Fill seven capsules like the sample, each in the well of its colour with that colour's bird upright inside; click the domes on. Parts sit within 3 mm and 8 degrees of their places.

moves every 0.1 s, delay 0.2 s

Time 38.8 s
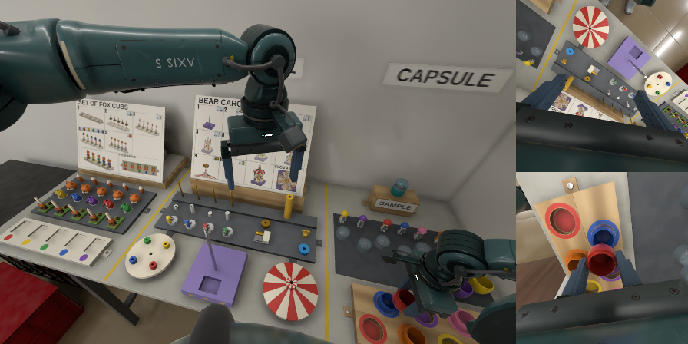C540 R580639296500600500522500598043e631542262 L501568327501600500402501482110e432513297 E490540

R476514486
R486515492
R495513497
R499507500
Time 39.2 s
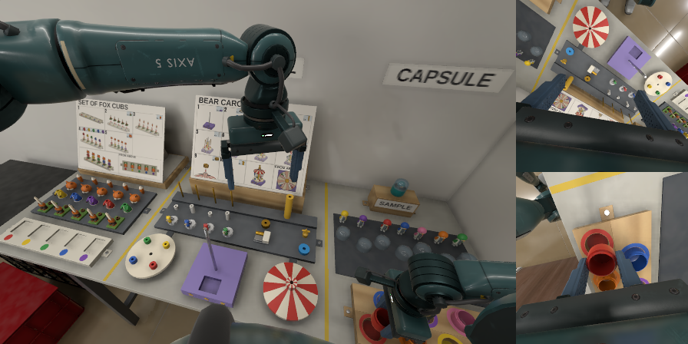C540 R567644288499600500522500598043e628551267 L501568327501600500402501483110e432512297 E490540

R500502500
hold
hold
R501506500
R501512500e496505507
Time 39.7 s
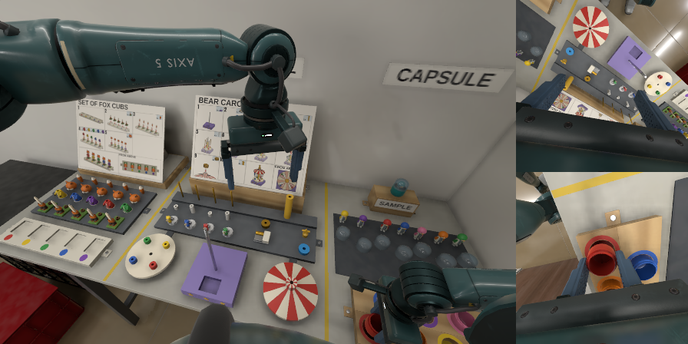C540 R567646288499600500522500598043e628553268 L501568327501600500402501482110e432513297 E490540

R500512500e497506505
R500509502501500500500e497506503
R500507499
R500503501500500500514
